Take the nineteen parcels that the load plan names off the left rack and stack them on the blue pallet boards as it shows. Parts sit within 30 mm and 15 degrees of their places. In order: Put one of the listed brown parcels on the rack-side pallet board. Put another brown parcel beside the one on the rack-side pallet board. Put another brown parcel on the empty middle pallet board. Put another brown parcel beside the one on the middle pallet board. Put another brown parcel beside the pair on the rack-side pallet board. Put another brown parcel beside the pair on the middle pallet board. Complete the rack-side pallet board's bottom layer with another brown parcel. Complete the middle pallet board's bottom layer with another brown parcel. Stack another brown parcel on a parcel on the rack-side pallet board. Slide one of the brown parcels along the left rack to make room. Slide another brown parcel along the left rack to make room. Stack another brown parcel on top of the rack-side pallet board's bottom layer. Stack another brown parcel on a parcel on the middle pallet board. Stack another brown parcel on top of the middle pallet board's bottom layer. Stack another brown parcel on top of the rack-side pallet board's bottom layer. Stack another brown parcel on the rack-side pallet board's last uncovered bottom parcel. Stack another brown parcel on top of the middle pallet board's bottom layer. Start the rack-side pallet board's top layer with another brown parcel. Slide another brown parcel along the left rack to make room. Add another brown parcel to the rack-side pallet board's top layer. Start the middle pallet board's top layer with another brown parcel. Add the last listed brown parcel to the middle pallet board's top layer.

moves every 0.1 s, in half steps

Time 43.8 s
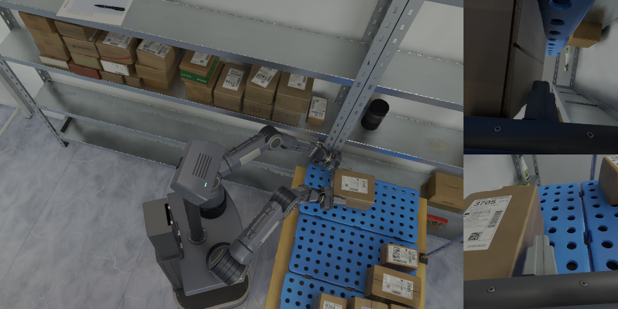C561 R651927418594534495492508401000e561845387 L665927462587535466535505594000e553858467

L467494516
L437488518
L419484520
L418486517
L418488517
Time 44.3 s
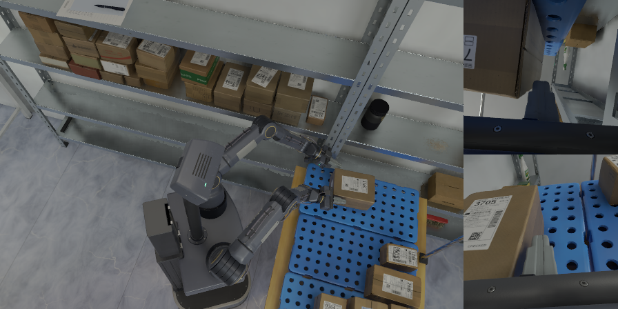C561 R651927418594534495492508401000e561845387 L650925467587535466534505594000e544848477

L421492513
L425518497e461492536
L428546477e472518534
L433564464e485534526
L434564462
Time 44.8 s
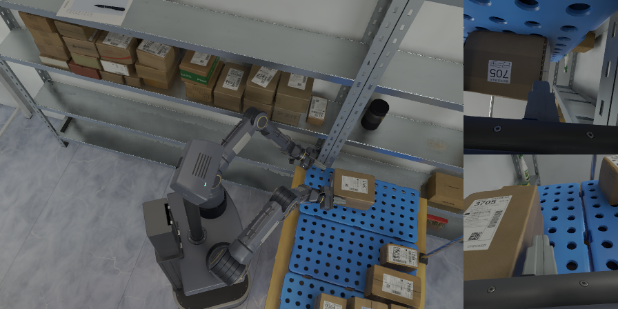C561 R651926418594534495492508401000e561845387 L632932465587535466534505594000e535847485

L433566464
L438562467
L459548479
L480538491
L494528498
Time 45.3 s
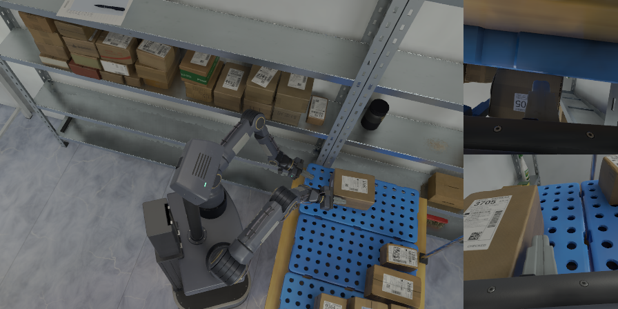C561 R651927418594534495492508401000e561845387 L620946459587535466535505594000e534856489

R500498500 L496526499
R503496517 L497514498
R506496533 L494516498
R511496544
R512494550
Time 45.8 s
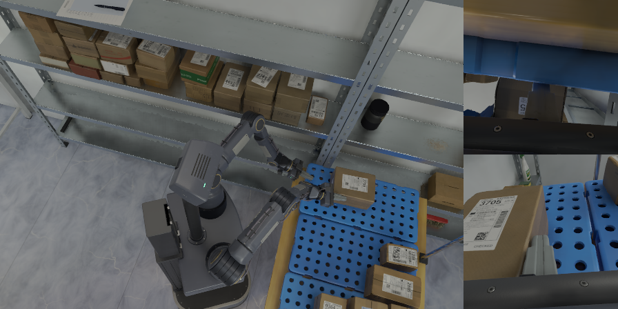C561 R653926423594534495492508401000e561849387 L620948459588532466535505594000e534859489

R512492550
R511492544
R504494522
R492496502 L494510498
R462490498 L494480501
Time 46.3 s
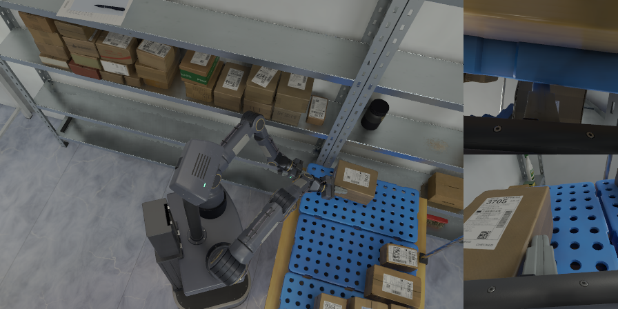C561 R654925432594534495492508401000e561854388 L620948460588532466535505594000e534859489

R432486507e464460521 L497446505
R414482516 L502414508
R415480514 L500408507
R424472511500496500500 L497410505
R435460506498492499500 L493412503
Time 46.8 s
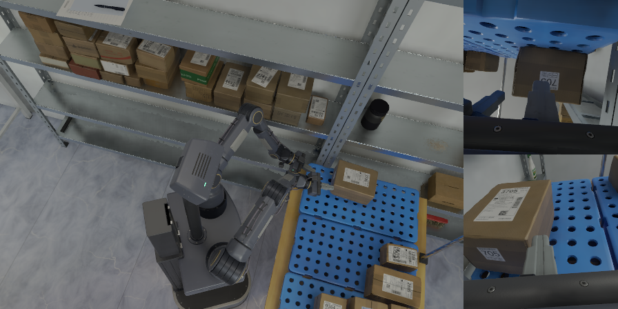C561 R635921435594534497494508401000e551843393 L619930462587535466535505594000e529841488

R439446504498490499500 L489412502
R444442503500488500500 L487414501
R446438502500486500500 L487412501
R451444500500488500500 L486418500
R470464499500492500500 L491448499
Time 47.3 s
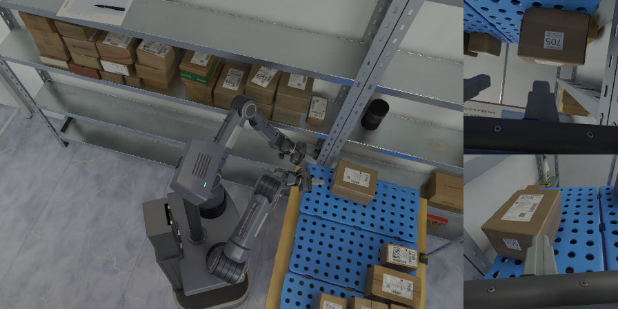C561 R621907436594533507505507400000e543825390 L616908463587535466534505594000e520823484

R489486498 L497480498
hold
hold
hold
hold
R501494496501498503500
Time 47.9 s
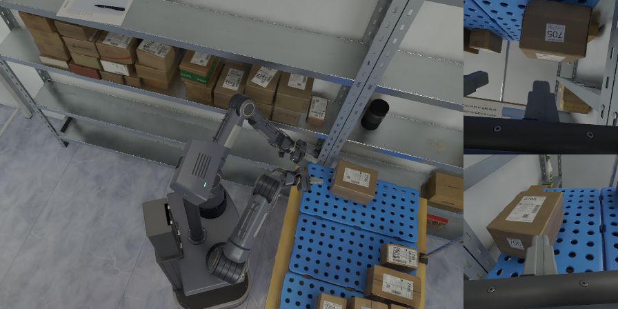C561 R620905436594533508506507400000e542824389 L616905463587535466535505594000e519821484

R506488495504496508500
R510480492508492510500e532474461
R514472490510490510500e543468445
R515460489514486512500e549462429
R515446489516484511500e549456415
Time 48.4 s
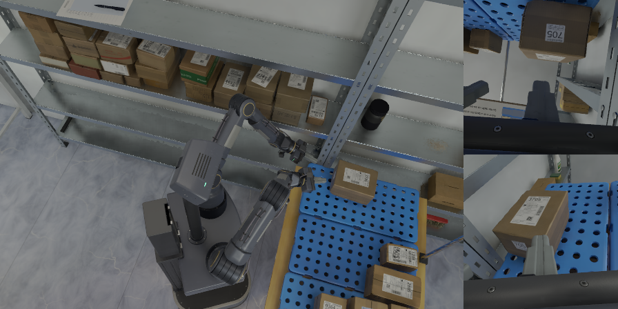C561 R623900435590540517513515402000e549816378 L616906463587535466535505594000e519821483

R513430485518480510500e546452401
R511414481520476506500e539450386
R507396476521474502500e530452375
R502384472519472496500e519456370
R495370465517470490500e505456365
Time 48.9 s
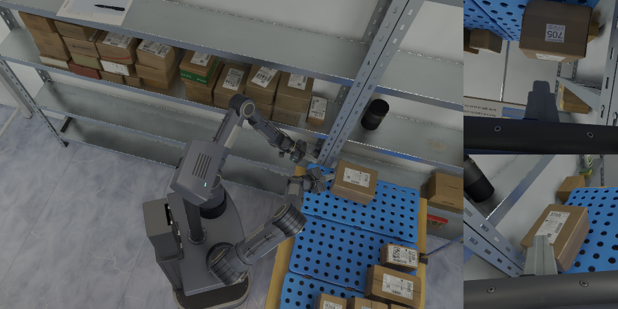C561 R625877430582538542532531410000e558804348 L616906463587535466535505594000e519821484

R484368460514470483500e487460370
R474366453512470479500e472464374
R463374451507472476500e460470385
R456384451500474471500e451474398
R448398455496476471500e443478413 L498498499
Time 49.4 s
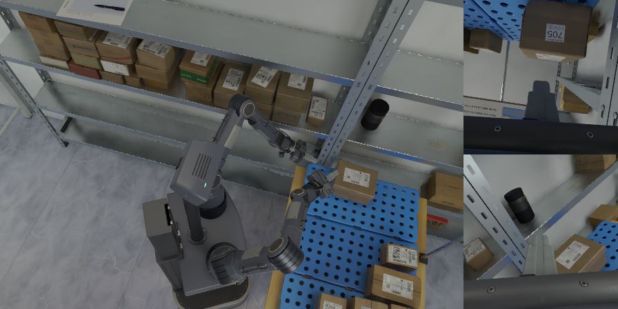C561 R618844419574519565559528424000e549794317 L616906463587535466535505594000e519821484

R448418459493480471500e444482430
R447434464489484473500e442484443
R453452470488486475500
R460466477489488480500
R470478484492492487500
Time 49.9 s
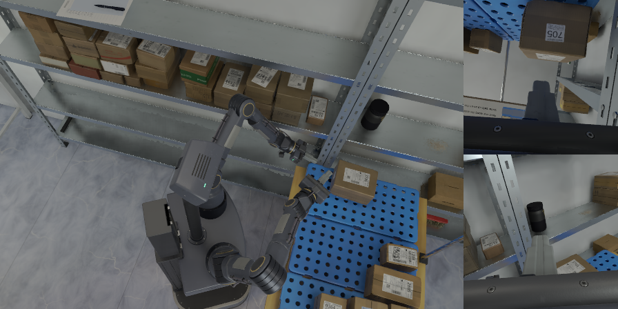C561 R607829411567510573573508432000e534790303 L616905463587535466535505594000e519821484

R481486489494496491500
R489494495
hold
hold
L487478494500494500500
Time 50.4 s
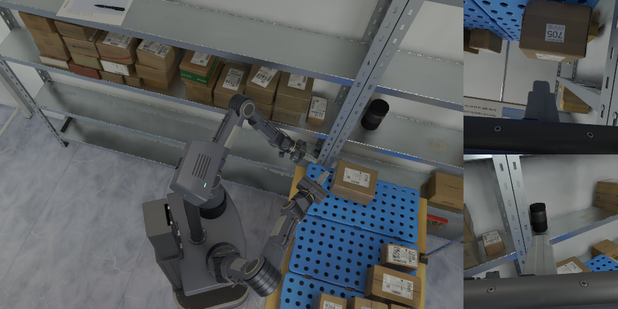C561 R603827409566510575575502434000e531789302 L616906463587535466535505594000e519821484

L475454487500486500500
L459424482498478499500
L448408477500472500500
L442400475500468500500
L442398475500468500500
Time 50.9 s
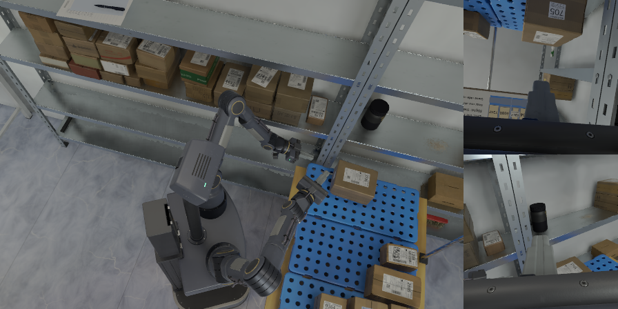C561 R603827409566509575575502434000e531789302 L606887458592535484515505599000e506803473

L444402479499468502500
L445400477497468501500
L447410478497472501500
L454422483498474499500
L459428486500476500500
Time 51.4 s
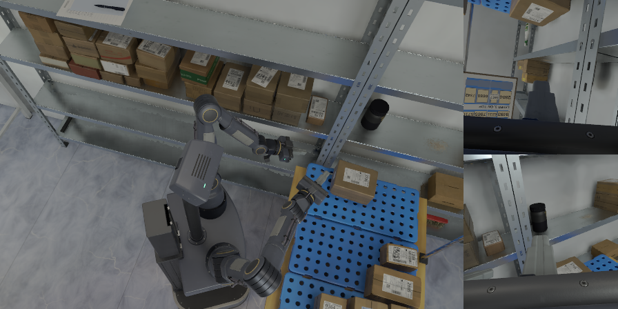C561 R603827409566509575575502434000e531789302 L592864453593535508489506599000e482788454

L461434486499478502500
L461436486497480501500
L462440484498480499500
L461438486500480500500
L460436487499480502500e440510488
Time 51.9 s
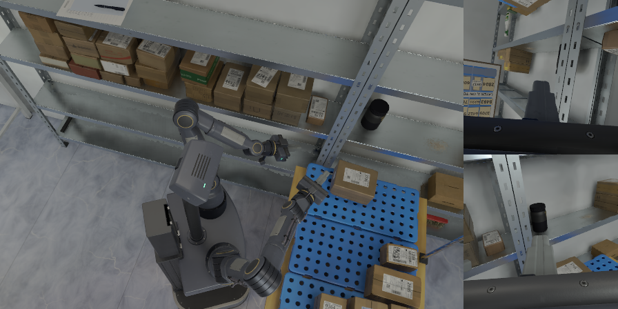C561 R603827409566509575575502434000e532790302 L584849450591535523473507596000e463788448

L457432485499478502500
L460440485499480502500
L466450486499482502500
L478468493
L491486496500496500500
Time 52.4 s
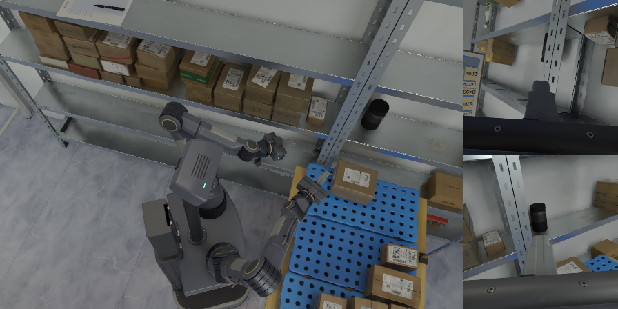C561 R603827409566509575575502434000e532789302 L575834446586536537458508590000e453791447

hold
hold
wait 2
L497500501
L499502502
hold
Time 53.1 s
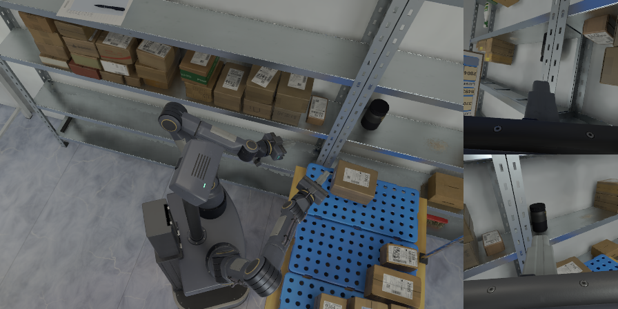C561 R603827409566509575575502434000e532789302 L574834447585536538457507590000e453791447

hold
hold
B499502502
B495507510
B488516523
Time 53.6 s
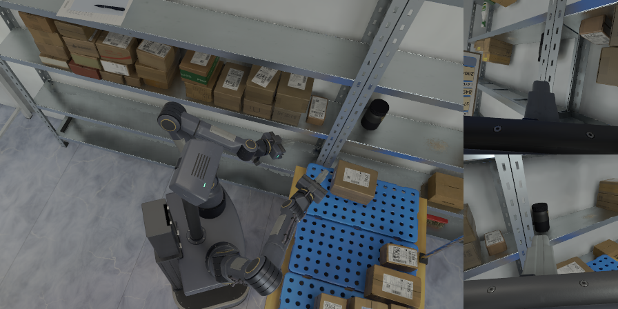C561 R602827412565509576576502435000e531789304 L572834449584536539455507589000e451790448

B480525537
B473533549
B468539559
B463545567
B459549573
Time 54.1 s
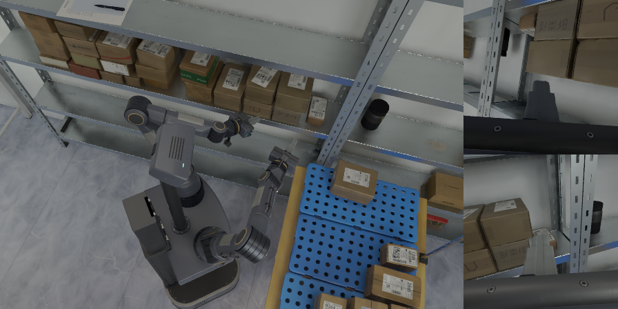C561 R574827445550509586586502449000e524789327 L539834477576536553441507580000e419791454

B456552577
B454553582
B455553581
B457550577
B461547570
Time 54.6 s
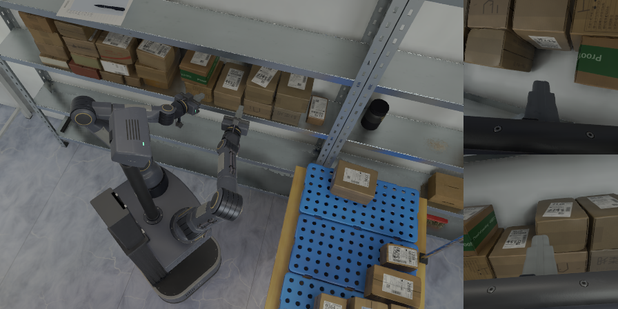C561 R514827490522509597597502477000e505789359 L471834509557536574419508559000e369791452

B464543566
B471536554
L503498495 B476530544
B483521531
B491512518
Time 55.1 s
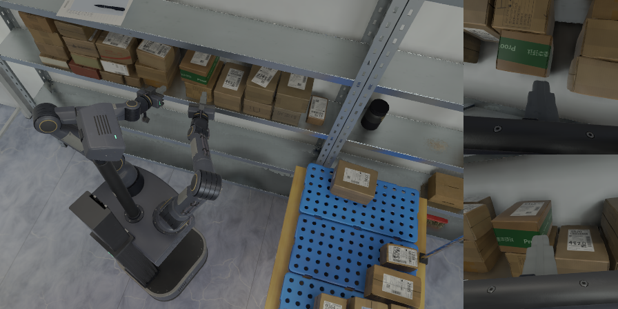C561 R477827506506509599600502494000e488789377 L431834517544536582411508545000e337790443

hold
hold
hold
hold
hold
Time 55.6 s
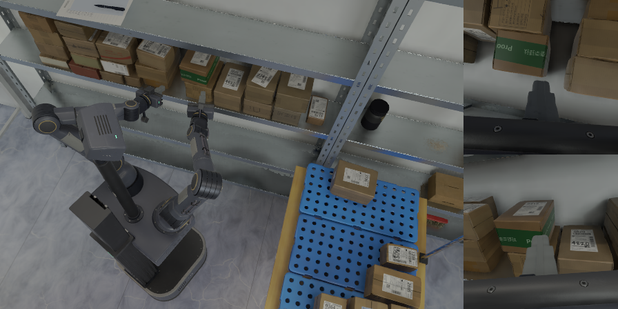C561 R477827506506509599600502494000e487789378 L431834518544536582411507544000e335791443

hold
hold
R503508517503502499500 L504504519
R506518541506502499500 L511510544501502498500
R513534570509504497500 L520518577503504499500
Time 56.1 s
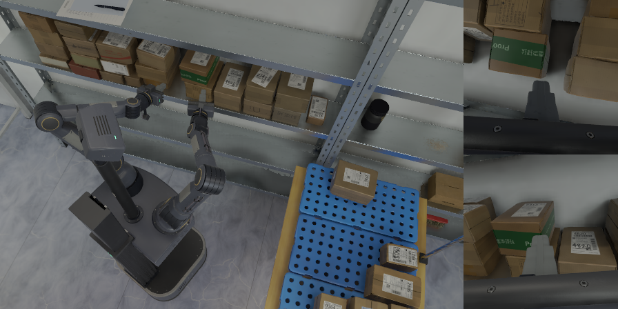C561 R477829510506508600600502493000e490791383 L432835522544536582411508544000e337789445

R516540586512506496500 L525520595503506499500
R516546593512506496500 L525524605503506499500
R515542591512506496500 L523522601503506499500
R514534572512504496500 L520518581503504499500
R508524552509502497500 L514512558
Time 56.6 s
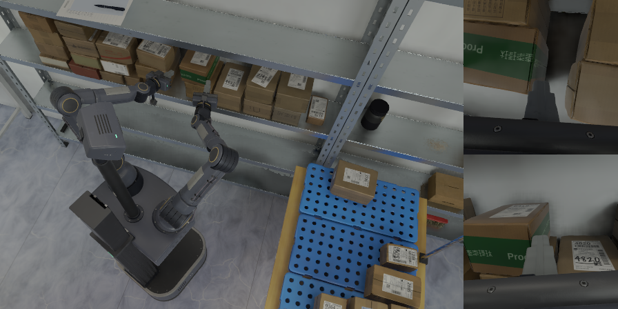C561 R482840534511496599599499489000e501804410 L439841548548534581413507549000e350787461

R505512525 L507504529501502498500
hold
hold
hold
hold
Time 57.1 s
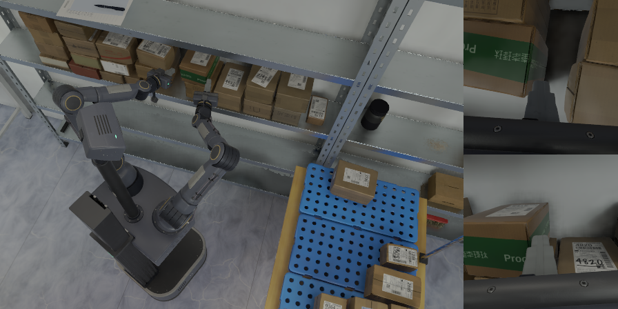C561 R482841536512495599599499488000e502807414 L439841551549534580413507550000e352787464

hold
L501496498
hold
hold
hold
R506498516 L506498516
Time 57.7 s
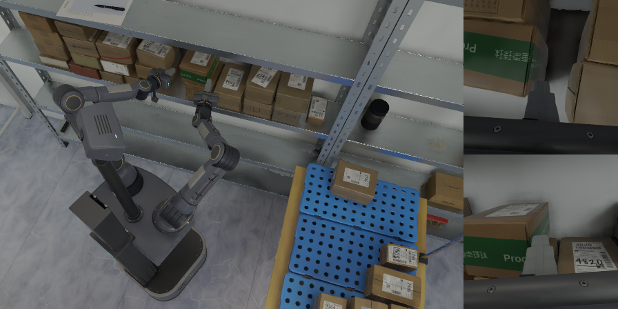C561 R482841536512495599599499488000e502807414 L440841551549534580413507550000e352787464

R513498538 L514498536
R521500558e497522539 L519500554
R522498566 L519498557
R521496568 L515498542
R521498565 L507498522
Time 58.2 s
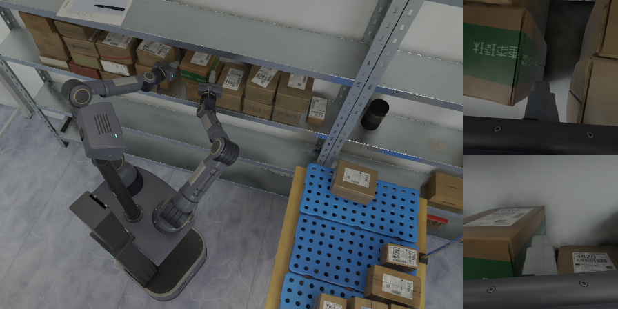C561 R487841549512495599599499488000e501813423 L444841562549534580413507550000e358789472

R515498559 L504496505
R509498550 L507496497
R492498533 L519498494
R477498513 L529498493
R470498501 L530498492
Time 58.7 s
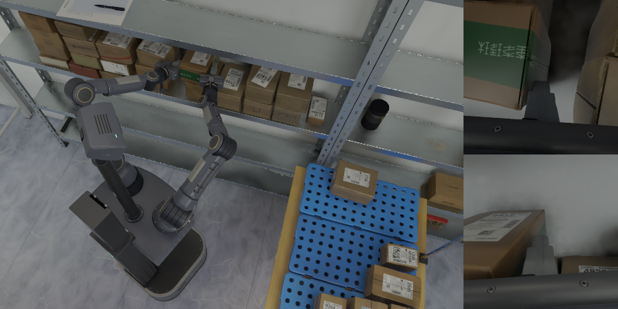C561 R488841562512495599599499488000e499819432 L447841564548534581413507549000e360789474

R471498500 L528498490
R468498500 L528498490
hold
hold
hold
R464498500 L527498492
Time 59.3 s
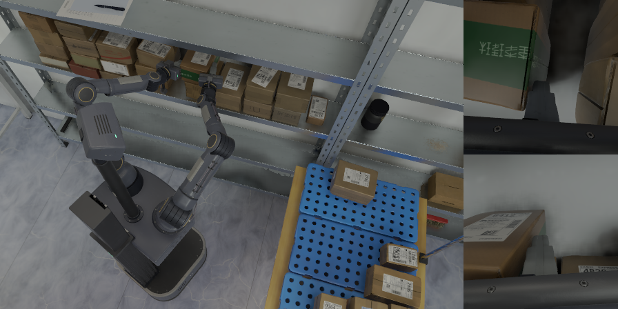C561 R488841562514495599599499486000e498818433 L448841563546534582412506547000e362789475

L527496492
R462492498 L528492490
R463484494 L526484486
R457478478 L522478471
R450472456e492466473 L516474448
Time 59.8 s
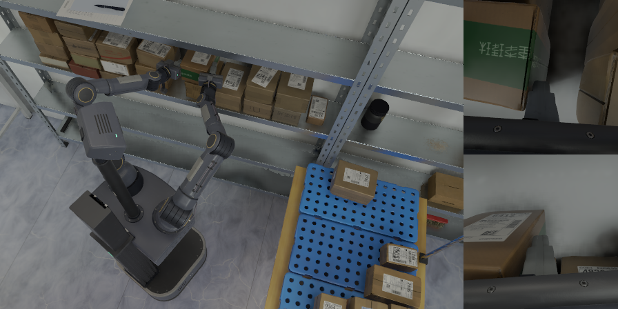C561 R488840562515496599599499485000e497816431 L448840563546535582412506547000e361789473

R443476427e497458454 L508476418
R438480407e501454442 L502482397
R435488397e501456438 L499488388
R434490394e498456436 L499490385
R432492390e493458432 L498492380
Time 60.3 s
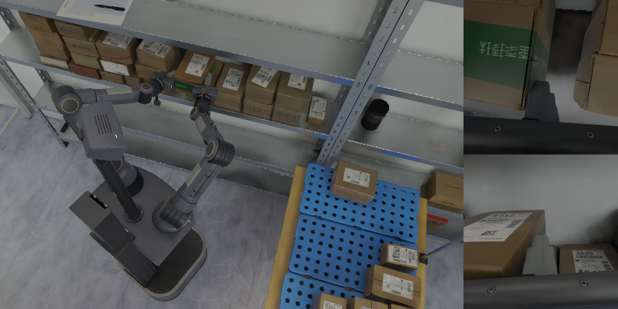C561 R483837542515496599599499484000e497804416 L442837543546535582412506547000e350787460

R432490388 L496492378
R432490388 L496494378
R433490389 L497494381
R438490409 L502492402
R444492433 L508494425
